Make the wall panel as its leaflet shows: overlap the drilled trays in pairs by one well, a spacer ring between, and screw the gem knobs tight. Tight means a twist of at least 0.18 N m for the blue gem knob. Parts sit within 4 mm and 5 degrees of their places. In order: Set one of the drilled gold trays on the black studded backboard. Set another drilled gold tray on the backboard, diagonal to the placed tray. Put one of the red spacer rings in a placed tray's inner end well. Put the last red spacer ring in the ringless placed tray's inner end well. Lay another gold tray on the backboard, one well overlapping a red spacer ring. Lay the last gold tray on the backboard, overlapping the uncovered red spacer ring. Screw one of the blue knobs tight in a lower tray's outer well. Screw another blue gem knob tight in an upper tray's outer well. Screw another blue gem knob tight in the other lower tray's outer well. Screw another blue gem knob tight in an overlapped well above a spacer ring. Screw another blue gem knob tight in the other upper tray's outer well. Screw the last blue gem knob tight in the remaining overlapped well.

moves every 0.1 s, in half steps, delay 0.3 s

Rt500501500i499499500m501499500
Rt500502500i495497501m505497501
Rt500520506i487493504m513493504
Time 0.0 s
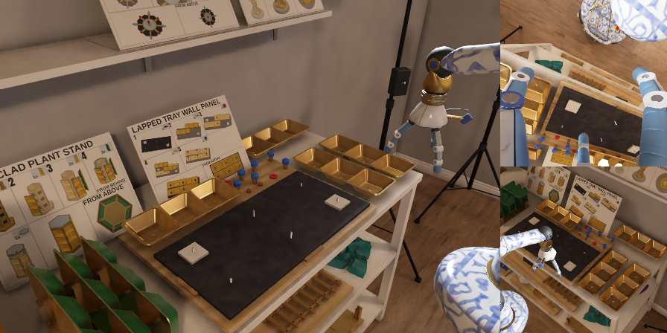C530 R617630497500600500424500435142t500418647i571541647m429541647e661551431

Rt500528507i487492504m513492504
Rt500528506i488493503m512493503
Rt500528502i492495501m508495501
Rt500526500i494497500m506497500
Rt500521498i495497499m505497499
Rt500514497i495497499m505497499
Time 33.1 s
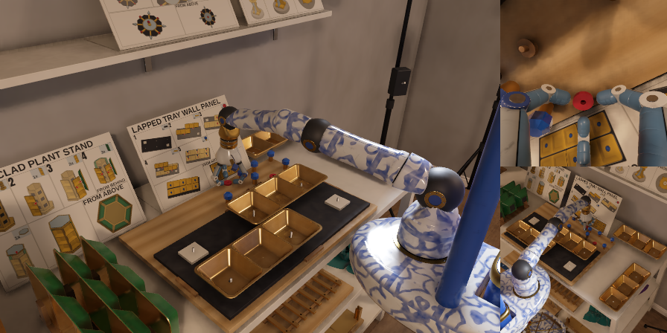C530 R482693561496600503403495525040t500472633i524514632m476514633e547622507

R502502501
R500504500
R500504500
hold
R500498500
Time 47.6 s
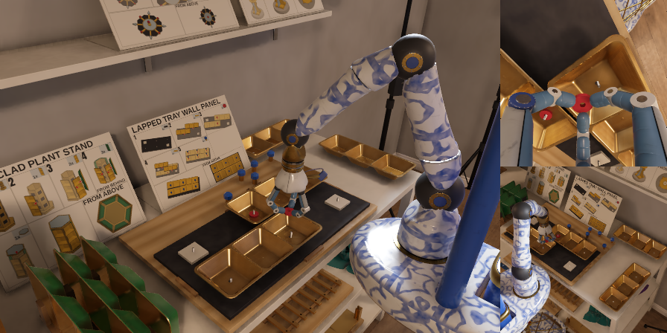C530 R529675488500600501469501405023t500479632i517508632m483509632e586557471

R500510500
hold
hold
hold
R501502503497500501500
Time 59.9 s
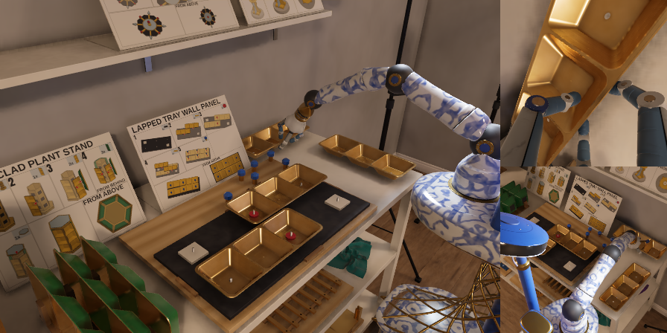C530 R538692644462585536562553442052t500486644i538522646m461522647e624605579

hold
hold
Rt500505501i494497500m506496500
Rt500512495
Rt500515492
Rt500515491
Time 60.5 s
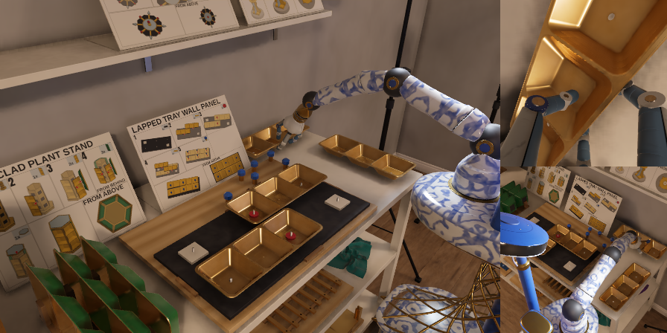C530 R537693645461585537562553442055t500483646i539522646m461522647e623608580

Rt500514490i499499500
Rt500511492
Rt500510492m501500500
Rt500510492i499498500
Rt500512488i499497501m502498500
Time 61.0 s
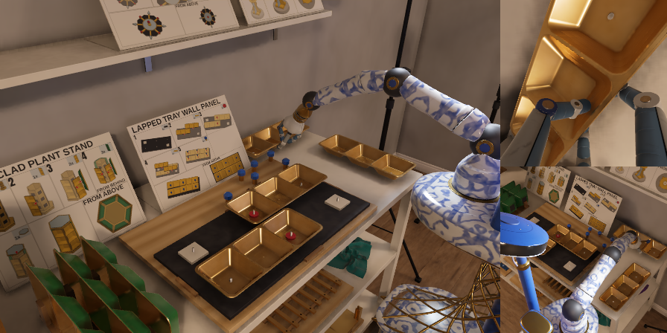C530 R537693645461585537562553442037t500503637i533519646m467519647e623608580

Rt500510492i498494501m502495499
Ri498492500m502492499
Ri497490499m503490498
R500496500i496489498
R500480500
R500458500
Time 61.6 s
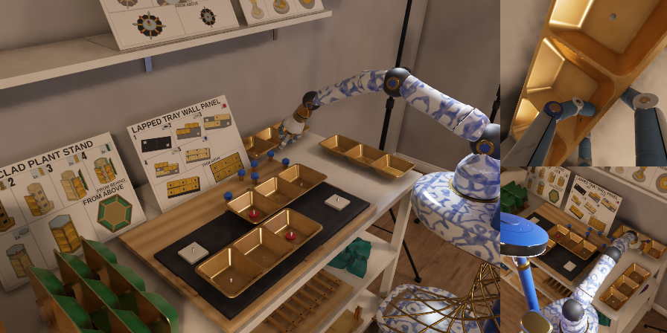C530 R537693645461585537562553442042t500509634i533521647m467522647e623608580

R500436500
R501422498
R509418491
R520422481
R541442460
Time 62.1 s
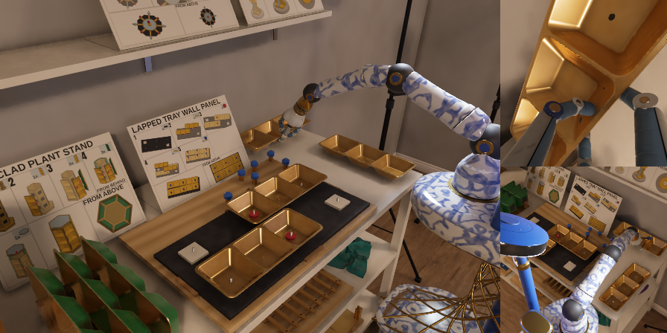C530 R537685645461585537562553442042t500509634i533521647m468521646e625604579

R562464439
R577482426
R584494420
R583500418e543426436
R576502414
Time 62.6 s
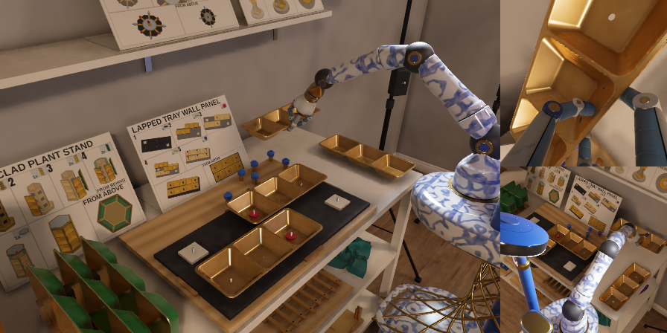C530 R547668635461584537562554443042t500509634i533521647m468521646e633585573

R555502402
R532502391
R503500386
R481500385498502499500
R472502385
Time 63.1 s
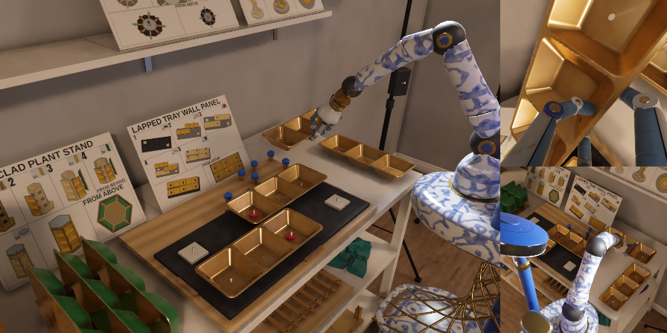C530 R565668611461584537561554443041t500509634i533520647m468521646e644566555

R472502385
R479500386499500497500
R484498384
R490500385
R493500384
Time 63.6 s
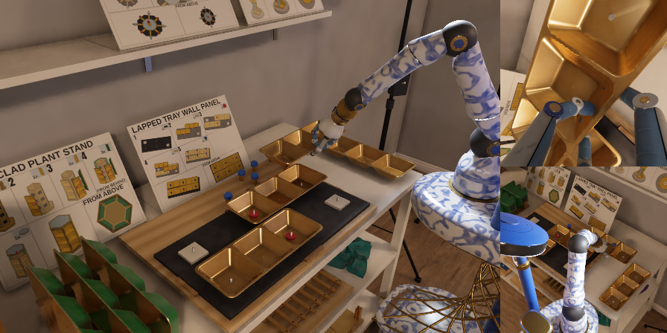C530 R560668581461584537561554442042t500509634i533521647m468521646e642562536

R495500385e505500443
R496500386500502500500
R500500383
R504500385
R507500386498500499500
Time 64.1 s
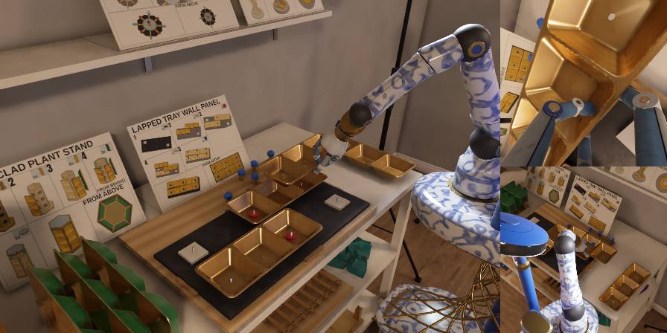C530 R558668550462585537561553441042t500509634i533521647m468521646e643561520

R510500385
R511500383
R512504386
R509514400
R506524421
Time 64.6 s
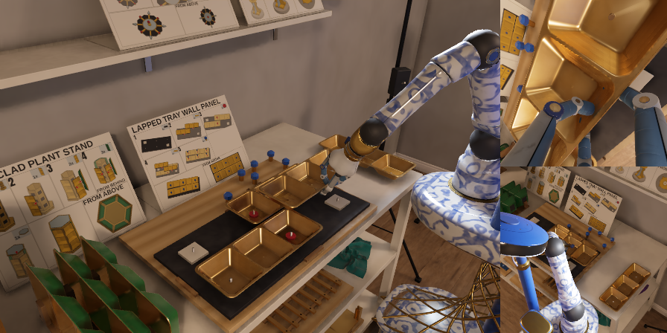C530 R559668519462585537560553441041t500508634i533520647m468521646e644562508

R503532455
R501532485
R500522500
hold
hold
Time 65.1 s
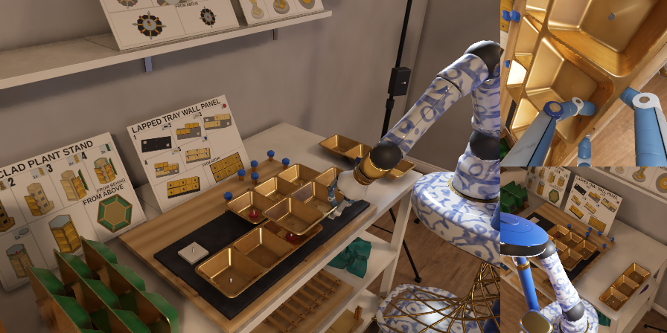C530 R560673499462585537560553441041t500509634i533520647m468521646e642566498

hold
hold
hold
R499500502498502499500
R496504503497502496500
R494508504497502496500
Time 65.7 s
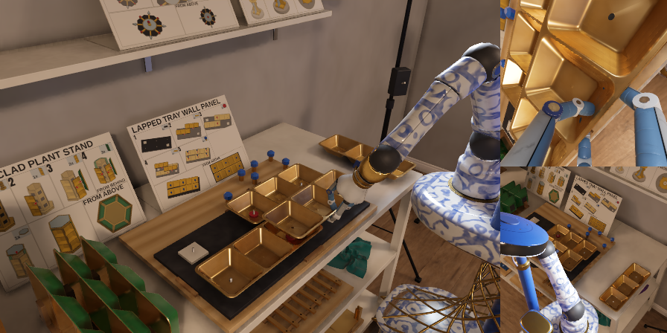C530 R560675499462585537561553441041t500509634i533520647m468521646e641568497

R496510503e494506495
R499510502e497506492
R500510500e497506492
R500510500e496506494
R500510500e495506496
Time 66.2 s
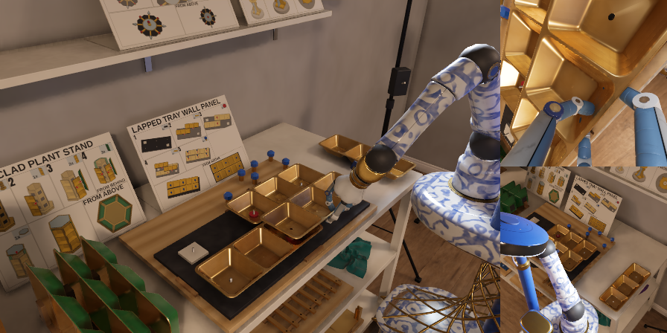C530 R559677499464586536561551439041t500508634i533520647m468521646e639568497

R500510500e495506496
R502510501e495504496
R502508501e495504496
R500504500e497502496
R500504500e499502497
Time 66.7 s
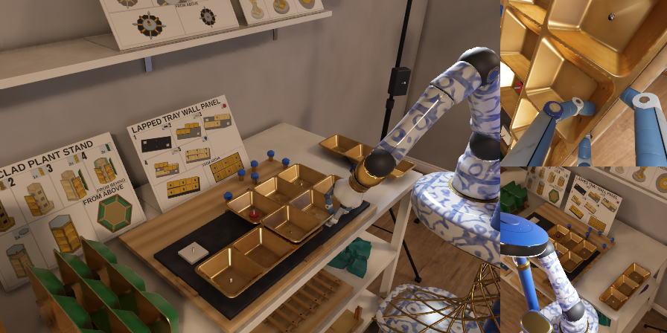C530 R559680499464586536561551439041t500509634i533520647m468521646e638570496

Re498502499
hold
hold
Rt500488509i507504500m493504500
Rt500493504
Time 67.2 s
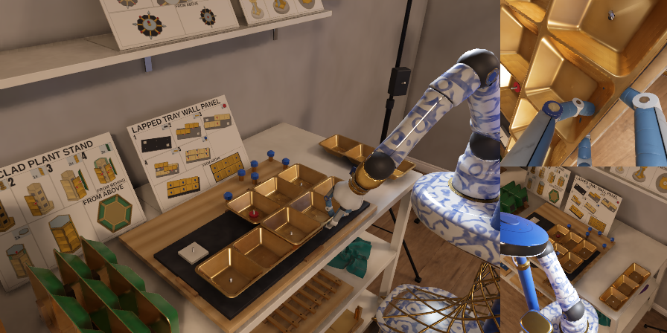C530 R559682499464586536561551439041t500509634i533520647m468521646e637571495

Rt500494502i507503500m491503500
Rt500494502i505502500m495502500
Rt500494502i501500500m499500500
Rt500494502i499499500m502499500
Rt500494501
